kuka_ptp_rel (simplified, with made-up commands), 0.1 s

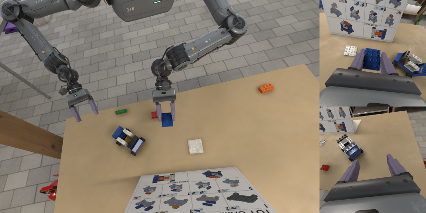R joints 36 93 -68 124 -4 -21 -94, 496 -392 139, 80 17 -57, 20 -98 0, 79. L joints 61 21 -74 99 -40 -69 -71, 613 -16 164, 82 -12 -56, -15 -99 0, 47. Torso joints 336. Camera 899 2 785, -49 -5 -87, 17 97 -15

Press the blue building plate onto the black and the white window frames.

L: PTP_REL {A1 1.62, A2 -1.30, A3 -2.26, A4 -1.25, A5 1.95, A6 3.10, A7 -2.11}
L: GRIP(36.8)
